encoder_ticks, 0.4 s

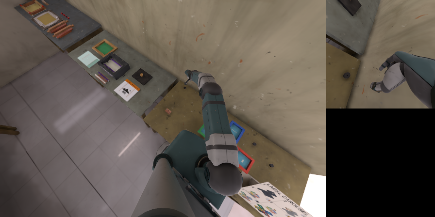R joints -39 86 49 3 -33, 648 463 1007, 33 -16 -93, 43 90 0, 28, tips 15 17 124, 15 77 125, 6 43 74. Torso joints 961. Base. Camera -18 210 1887, 27 24 -93, 66 -75 0
1608,3028,2601,2086,1667,28,15,17,124,15,77,125,6,43,74,961,0,0,2048

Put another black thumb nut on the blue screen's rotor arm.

1608,3025,2604,2086,1668,28,15,16,124,15,77,125,6,43,74,918,0,0,2048
